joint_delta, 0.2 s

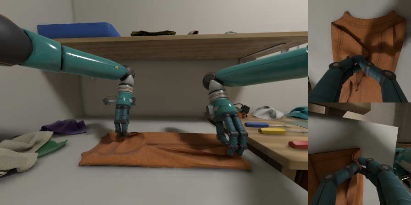R joints 95 58 -74 81 110 -103 -133, 456 -222 803, -55 0 -83, -83 3 55, 0, tips 0 -10 144, 12 3 145, -12 2 146. L joints 105 40 -77 62 -77 98 44, 551 116 811, -34 0 -94, 94 -1 -34, 0, tips 0 7 145, 12 -1 146, -12 -3 146. Torso joints 392. Base. Head 0 9. Camera 189 0 977, 99 0 -15, 0 -100 0

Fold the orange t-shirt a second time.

R500500500500500500500529t500483501i500524501m500524500 L500500500500500500500528t500520501i500476500m500476500 B500500500
